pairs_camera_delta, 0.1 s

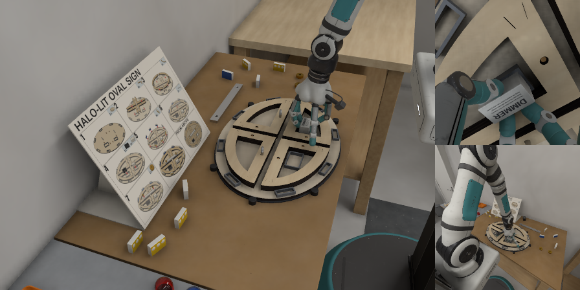R 265 -68 1320, -10 78 61, -94 -28 21, 28, tips 0 -20 146, 113 -36 129, 13 19 148, -14 19 148, -113 -36 129. Base. Camera 786, -1 -80 -60

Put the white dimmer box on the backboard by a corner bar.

position x=+0 y=+0 z=+1 rotation rx=-0.1 ry=+0.0 rz=+0.0 grip=-14 thumb thumb_x=+0 thumb_y=+1 thumb_z=+0 index index_x=+0 index_y=+0 index_z=+0 middle middle_x=+0 middle_y=-1 middle_z=-1 ring ring_x=+1 ring_y=-1 ring_z=-1 little little_x=+0 little_y=+0 little_z=+0 | base forward=+0 left=+0 turn_left=+0.0
